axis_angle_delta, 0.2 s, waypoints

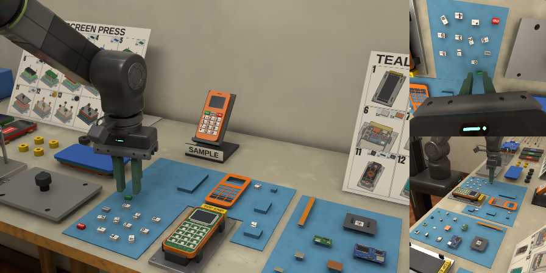R 451 -109 32, 0 0 -100, -16 99 0, 22. Camera -156 -531 454, 84 36 -40, 40 -92 1

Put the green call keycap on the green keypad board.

position: 0.1 0.5 -0.2; rotation: 0.77 -0.45 0.45 0.4
